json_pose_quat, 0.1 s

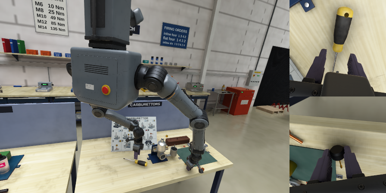R 403 -507 23, 38 8 -92, -75 60 -26, 27. L 275 -90 74, 1 -1 -100, -100 -8 -1, 46. Base. Camera -579 -428 841, 90 33 -27, 37 -93 9
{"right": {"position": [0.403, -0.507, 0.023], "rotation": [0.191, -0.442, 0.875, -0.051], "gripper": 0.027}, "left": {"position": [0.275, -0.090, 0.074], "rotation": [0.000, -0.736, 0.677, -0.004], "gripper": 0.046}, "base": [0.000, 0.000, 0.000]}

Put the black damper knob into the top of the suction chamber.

{"right": {"position": [0.402, -0.507, 0.029], "gripper": 0.000}}
